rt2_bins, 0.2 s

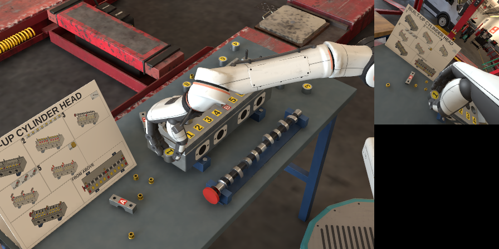R 802 165 196, -5 4 -100, 83 -56 -6, 26, tips 22 41 176, 33 87 178, 9 89 178, -15 61 79, -31 59 72. Base. Camera 691 1104 1178, 5 -73 -68, -100 -7 0

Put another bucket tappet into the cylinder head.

0 126 97 149 130 131 116 233 128 128 128 128 128 128 128 128 128 128 128 128 128 128 128 128 128 128
